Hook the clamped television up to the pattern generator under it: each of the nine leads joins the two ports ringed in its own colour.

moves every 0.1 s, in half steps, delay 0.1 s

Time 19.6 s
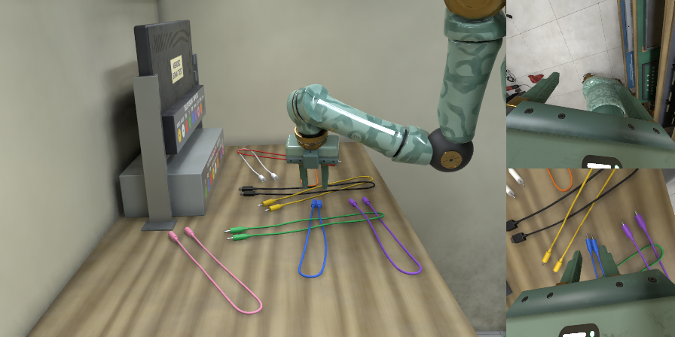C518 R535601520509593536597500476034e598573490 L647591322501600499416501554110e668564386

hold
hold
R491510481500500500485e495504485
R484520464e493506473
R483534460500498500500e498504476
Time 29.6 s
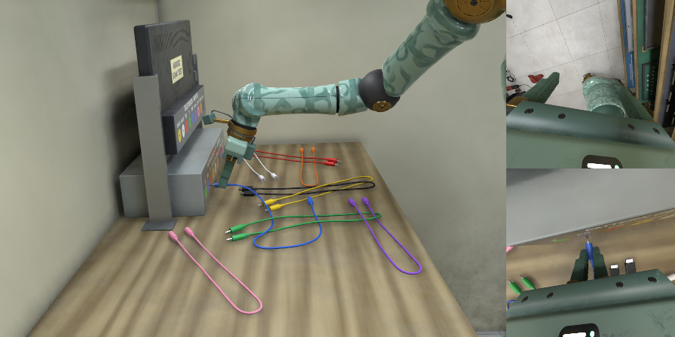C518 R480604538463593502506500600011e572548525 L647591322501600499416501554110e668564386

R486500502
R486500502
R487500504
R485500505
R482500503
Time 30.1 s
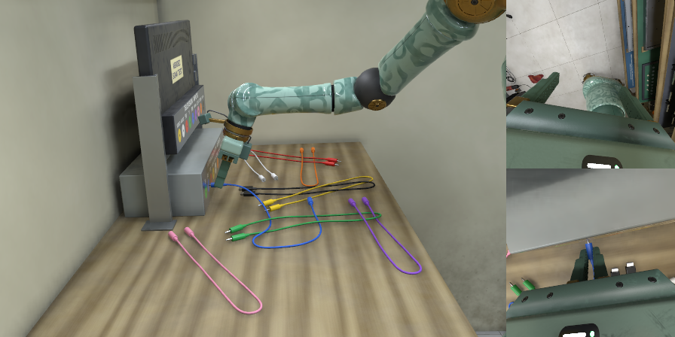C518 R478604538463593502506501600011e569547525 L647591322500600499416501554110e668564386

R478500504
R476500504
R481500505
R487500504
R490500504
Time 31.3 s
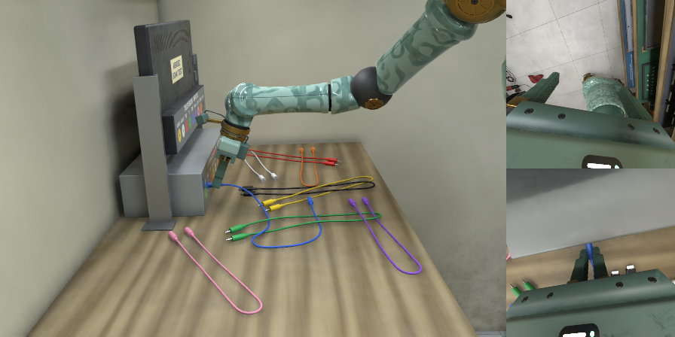C518 R476604538463593502506501600011e567546524 L647591322500600499416501554110e668564386

hold
hold
R500500500
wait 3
R500500500500500500512
hold
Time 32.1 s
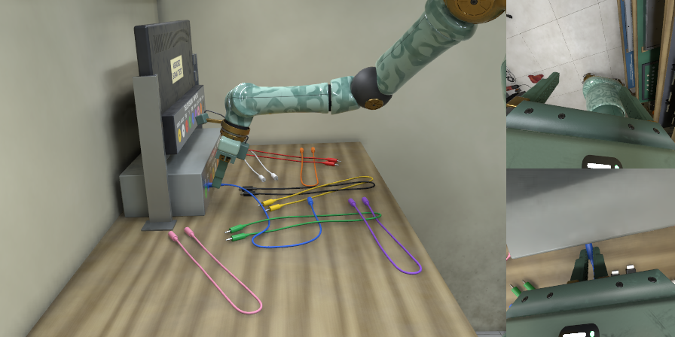C518 R476604538463593502506501600011e567546525 L647591322501600499416501554110e668564386

hold
hold
R502496500
R512484496500502502500
R520470489500506502500
R521458468500520500500
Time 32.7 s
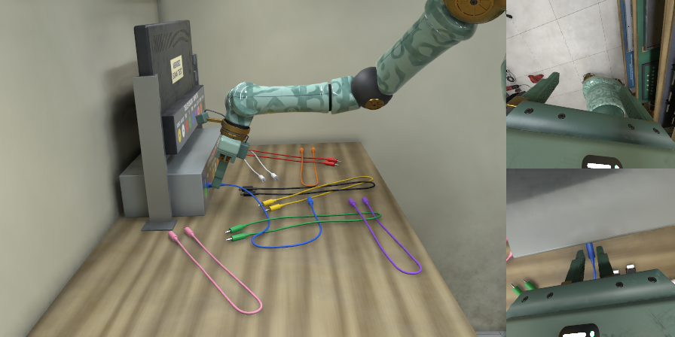C518 R478602537463593502507500600023e571547526 L646591322501600499416501554110e668564386

R511454445500538500500
R494460426500550500500
R478472415500558500500
R467484412500558500500
R461492413500558500500
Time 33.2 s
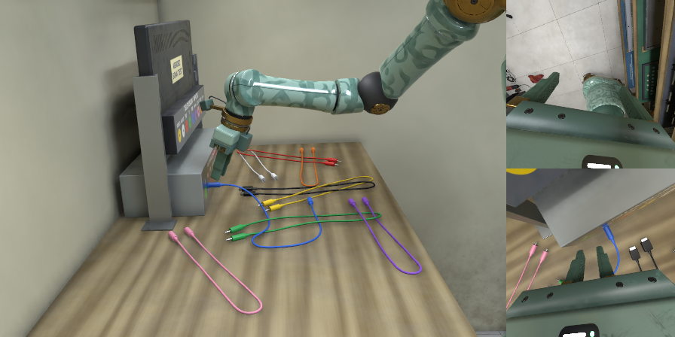C518 R477593520466593516544500590023e565550519 L647591322501600499416501554110e668564386

R457500414500558502500
R456508416500558502500
R457524422500556500500
R460536430500550500500
R473546450500534502500
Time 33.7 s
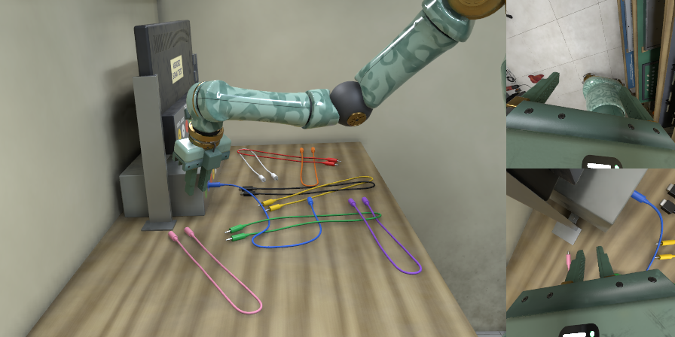C518 R467595501478593530580500560023e550550501 L647591322501600499416501554110e668564386

R486546474498516502500
R494532491
R500512498
hold
hold
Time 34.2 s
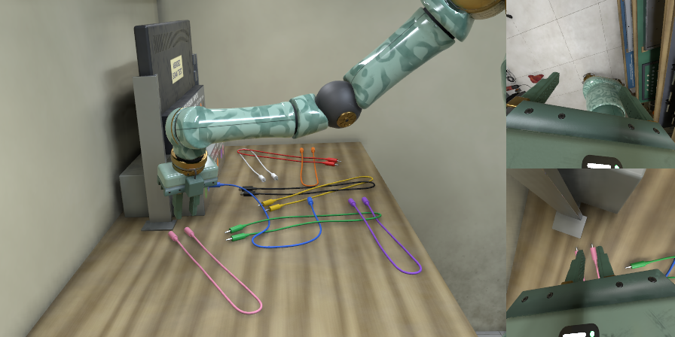C518 R463604493482593534589500547023e543548491 L647591322501600499416501554110e668564386

R500500500
hold
R500500500500502500500
R504508497
R507520493
R509530492500502500500
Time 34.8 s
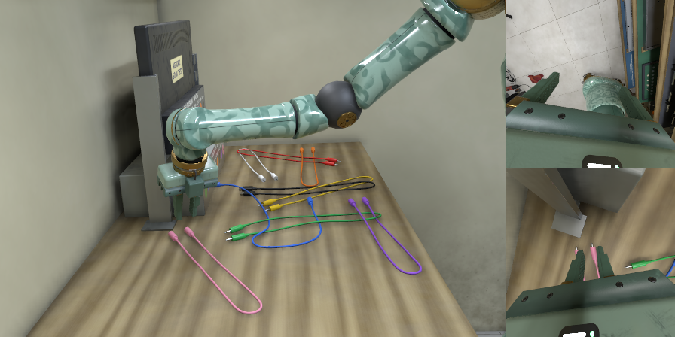C518 R464605493483593533589500546023e544549490 L646591322501600499416501554110e668564386

R507536493
R503534495
R502528500
R500516502
R500510500
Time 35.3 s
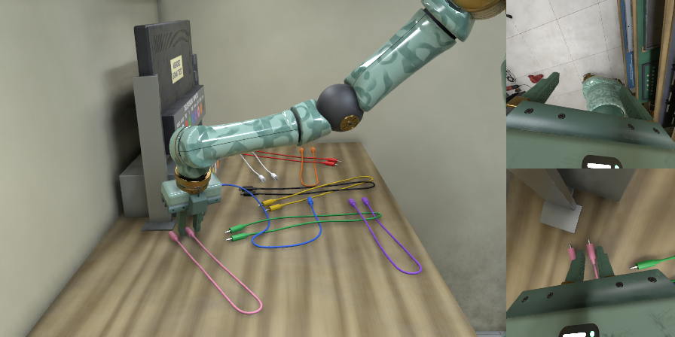C518 R465613492483593534589500545023e544549489 L646591322501600499416501554110e668564386

hold
hold
hold
R502504500500500500478
hold
hold
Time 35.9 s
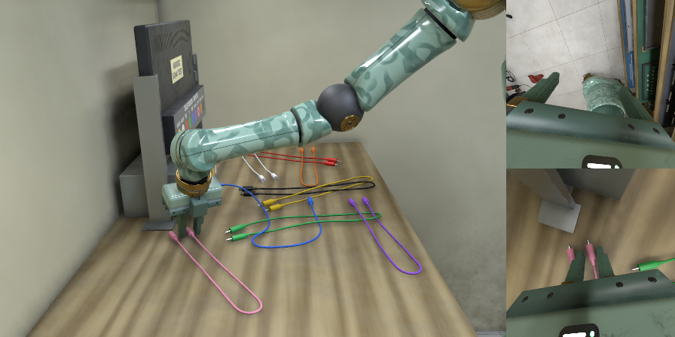C518 R465614492482592534589500545011e544549488 L647591322500600499416501554110e668564386

hold
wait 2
R504480501
R509456505498496498500
R520432511498482498500
R536420518500468500500
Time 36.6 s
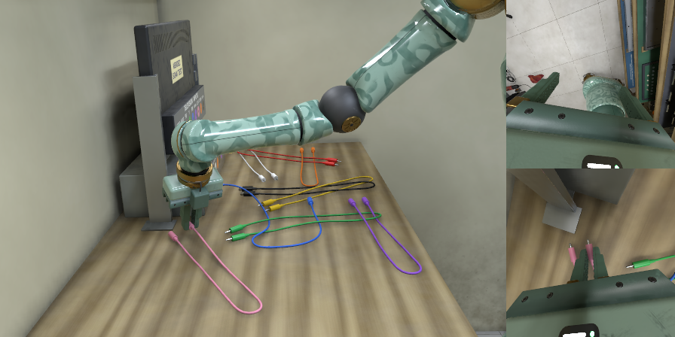C518 R466608492482593533588500547011e545550490 L646591322501600499416501554110e668564386

R551422526500454500500
R562432532500444498500
R569448537502438498500e580506588
R573462539502436498500
R575480538500434498500
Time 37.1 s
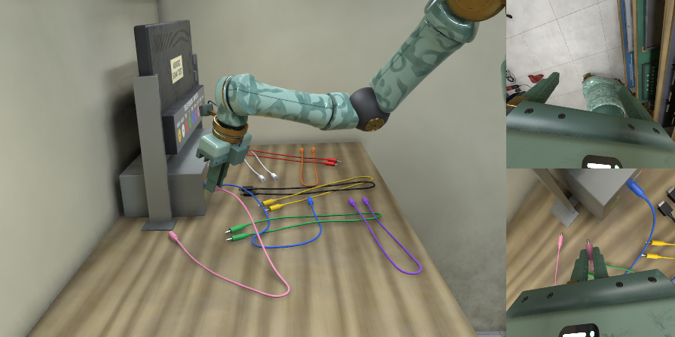C518 R480591500469593521558501582011e562555509 L647591322501600499416501554110e668564386

R577492538500432498500
R575506538500432498500
R571516535500434498500
R558522529498448500500
R540524520500466500500
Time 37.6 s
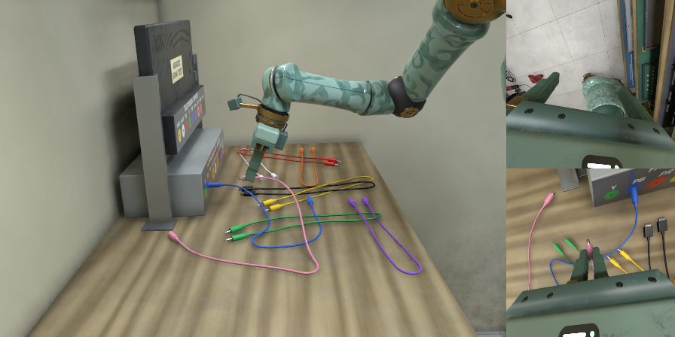C518 R500592510463593499498501600011e590552528 L647591322500600499416501554110e668564386

R520516511500482500500
hold
hold
hold
B498499499
B493495495
